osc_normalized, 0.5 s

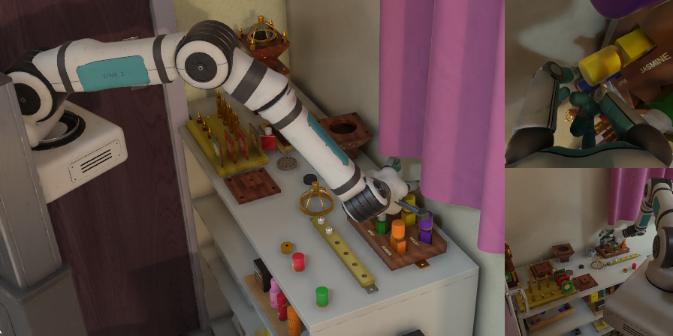R 599 -451 85, 82 31 -48, -47 84 -27, 31, tips 0 -26 147, -22 7 87, -9 -14 111, -16 22 147, -39 -13 146. Base. Camera -594 -1286 1115, 57 61 -55, 69 -72 -8

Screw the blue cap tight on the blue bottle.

[0.002, 0.003, 0.005, 0.000, 0.000, 0.000, 0.75, 0.000, 0.063, 0.000, 0.000, 0.000, 0.000, 0.000, 0.000, 0.000, 0.036, -0.055, -0.002, 0.000, 0.000, 0.000, 0.000, 0.000, 0.000]
